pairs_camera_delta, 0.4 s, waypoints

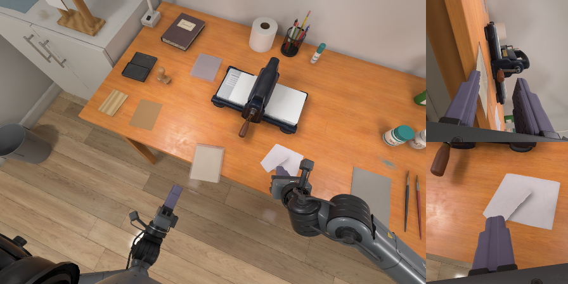R 212 94 647, 4 -32 95, 100 6 -2, 0. L -125 163 703, 40 -86 32, 29 -21 -93, 41. Base. Head 22 69. Camera 754, 0 -36 -93

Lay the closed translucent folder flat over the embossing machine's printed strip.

R: position x=+38 y=+8 z=-10 rotation rx=+0.1 ry=+1.4 rz=+3.6 grip=+1 | L: position x=+56 y=+9 z=+22 rotation rx=-7.6 ry=+8.3 rz=-12.4 grip=+1 | base forward=+0 left=+0 turn_left=+0.0
